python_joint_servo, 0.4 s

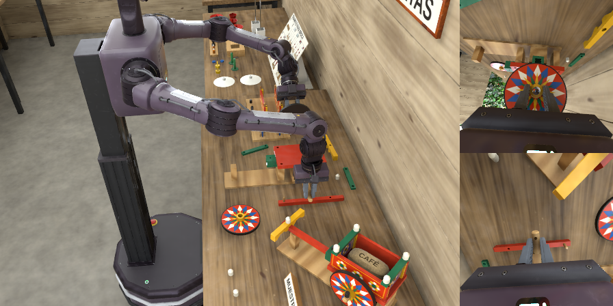R joints 84 35 -103 47 -74 7 14, 609 -354 88, 1 -1 -100, -100 0 -1, 14. L joints 76 26 -85 63 -49 33 43, 610 -19 193, -1 -81 -59, 100 -1 -1, 26. Torso joints 802. Base. Camera 326 -1441 1153, 1 79 -62, 100 -6 -5
right.servo_j([1.459, 0.606, -1.796, 0.820, -1.286, 0.118, 0.247])
right.gripper.move(0.014)
left.servo_j([1.331, 0.455, -1.490, 1.102, -0.855, 0.573, 0.750])
left.gripper.move(0.026)
torso.move(0.802)
base.move(0.000, 0.000, 0.000)

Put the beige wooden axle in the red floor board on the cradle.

right.servo_j([1.478, 0.597, -1.846, 0.833, -1.266, 0.156, 0.269])
right.gripper.move(0.000)
left.servo_j([1.330, 0.456, -1.490, 1.102, -0.855, 0.573, 0.750])
left.gripper.move(0.000)
